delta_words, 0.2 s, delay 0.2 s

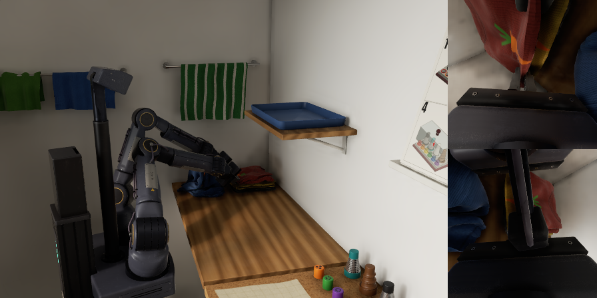R 50 667 1829, 38 55 75, 69 -70 16, 7. L 24 666 1941, 52 65 55, -70 70 -16, 7. Base. Camera 729, 0 27 96, 100 1 0

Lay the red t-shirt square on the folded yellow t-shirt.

R left 7 down 2 near 2 tipnear 1 tipleft 2 close 3 L left 7 down 1 near 2 tipleft 1 close 3 B500500500
